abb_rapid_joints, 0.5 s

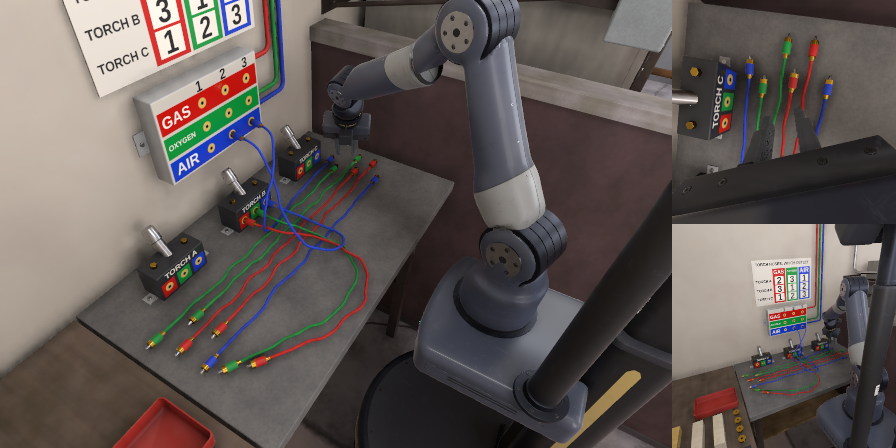R joints 19 36 85 -20 46 59, 530 -216 119, 15 -31 -94, -90 -43 0, 28. Torso joints 462. Base. Camera 88 620 748, 35 -63 -69, -86 -51 3
MoveAbsJ [18.6,35.9,85.5,-20.3,46.2,58.6], vmax, fine, tool0;
g_MoveTo 27.7;
Set_torso [461.6];
Set_base [0.0,0.0,0.0];

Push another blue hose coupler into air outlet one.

MoveAbsJ [24.2,40.0,90.4,-27.2,43.7,82.1], vmax, fine, tool0;
Set_base [0.2,0.0,0.0];
